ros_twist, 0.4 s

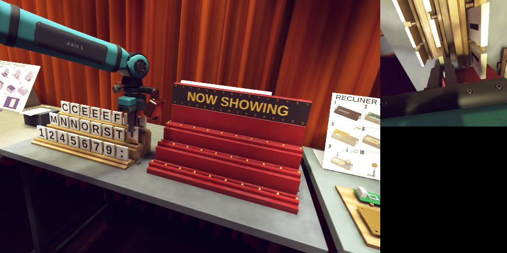R 454 -292 122, 0 0 -100, 98 -21 0, 7. Camera -261 -570 400, 94 9 -32, 12 -99 9

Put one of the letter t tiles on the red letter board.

twist: {linear: {x: 0.035, y: -0.135, z: 0.152}, angular: {x: -0.05, y: -0.25, z: 0.00}}
gripper: {position: 0.000}
